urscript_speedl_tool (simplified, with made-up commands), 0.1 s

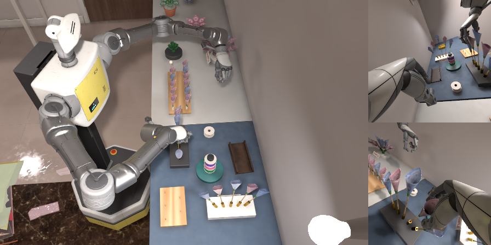R -62 1179 804, -1 97 23, 94 -7 35, 47, tips 13 19 134, 26 82 136, 7 82 135, -11 43 71. L 152 1154 1150, -13 94 -31, -40 24 89, 4, tips 17 -36 122, 18 -65 124, 7 -47 80, -11 -44 71. Base. Camera 1397, -2 79 61, 100 3 0

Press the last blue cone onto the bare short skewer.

right: speedl(in_tool([-0.004, -0.002, 0.013, 0.00, 0.00, 0.00]), a=5)
right: rq_move(139)
right: set_thumb([0.000, 0.000, 0.000])
right: set_index([0.000, 0.000, 0.000])
right: set_middle([0.000, 0.000, 0.000])
right: set_ring([0.000, 0.000, 0.000])
left: speedl(in_tool([0.000, 0.000, 0.000, 0.00, 0.00, 0.00]), a=5)
left: rq_move(244)
left: set_thumb([0.000, 0.000, 0.000])
left: set_index([0.000, 0.000, 0.000])
left: set_middle([0.000, 0.000, 0.000])
left: set_ring([0.000, 0.000, 0.000])
set_base([0.000, 0.000, 0.00])
